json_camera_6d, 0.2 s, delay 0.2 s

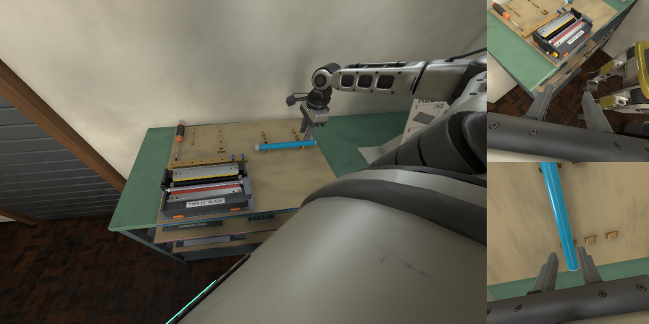R 236 -109 621, 0 63 78, -14 -77 62, 33. L -371 152 217, 55 11 82, 61 61 -50, 48. Base. Head -38 51. Camera 499, 0 -63 -78
{"right": {"position": [0.236, -0.109, 0.621], "rotation": [-0.991, 0.108, -0.084, -0.136, -0.769, 0.624], "gripper": 0.033}, "left": {"position": [-0.371, 0.152, 0.217], "rotation": [0.561, -0.781, -0.273, 0.614, 0.614, -0.495], "gripper": 0.048}, "base": [0.000, 0.000, 0.000], "head": [-0.656, 0.894]}

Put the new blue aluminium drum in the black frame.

{"right": {"position": [0.208, -0.088, 0.642], "rotation": [-0.992, 0.100, -0.078, -0.127, -0.771, 0.625], "gripper": 0.033}, "left": {"position": [-0.371, 0.152, 0.217], "rotation": [0.561, -0.781, -0.273, 0.614, 0.614, -0.495], "gripper": 0.048}, "base": [0.000, 0.000, 0.000], "head": [-0.655, 0.894]}
